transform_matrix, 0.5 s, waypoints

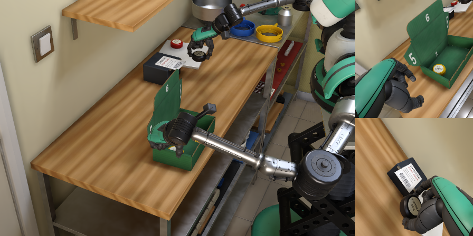R 515 -331 950, 7 -15 -99, 100 0 7, 33, tips 15 13 124, 15 79 126, 6 45 63, -10 42 56, -22 42 51. L 535 301 993, -13 -25 -96, -72 69 -8, 22, tips 15 -21 124, 15 -73 125, 7 -43 74, -10 -40 66, -22 -39 60. Base. Camera 407 1335 1863, 9 -80 -59, -99 -13 2
right matrix: 0.010 0.997 0.074 0.515 0.989 0.001 -0.147 -0.331 -0.147 0.075 -0.986 0.950; gripper: 0.033; thumb: 0.015 0.013 0.124; index: 0.015 0.079 0.126; middle: 0.006 0.045 0.063; ring: -0.010 0.042 0.056; little: -0.022 0.042 0.051
left matrix: -0.680 -0.722 -0.125 0.535 -0.683 0.687 -0.247 0.301 0.264 -0.082 -0.961 0.993; gripper: 0.022; thumb: 0.015 -0.021 0.124; index: 0.015 -0.073 0.125; middle: 0.007 -0.043 0.074; ring: -0.010 -0.040 0.066; little: -0.022 -0.039 0.060
base: 0.000 0.000 0.000

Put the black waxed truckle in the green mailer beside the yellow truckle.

right matrix: -0.066 0.995 0.079 0.466 0.987 0.077 -0.142 -0.140 -0.147 0.069 -0.987 0.955; gripper: 0.018; thumb: 0.016 0.027 0.122; index: 0.016 0.065 0.124; ring: -0.010 0.043 0.056
left matrix: -0.680 -0.722 -0.125 0.535 -0.684 0.687 -0.247 0.301 0.264 -0.083 -0.961 0.993; thumb: 0.015 -0.022 0.124; middle: 0.007 -0.044 0.074
